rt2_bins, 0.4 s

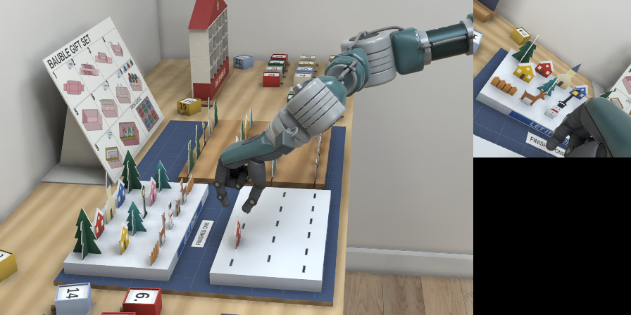R 626 154 105, 13 -3 -99, 97 -22 14, 11, tips 15 29 124, 15 66 125, 6 44 71, -10 41 63, -22 39 56. Base. Camera 498 1237 654, 11 -91 -39, -99 -11 -2

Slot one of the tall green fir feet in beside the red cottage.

0 141 59 142 128 128 128 230 128 128 128 128 128 128 128 128 129 128 128 130 128 128 131 128 128 128
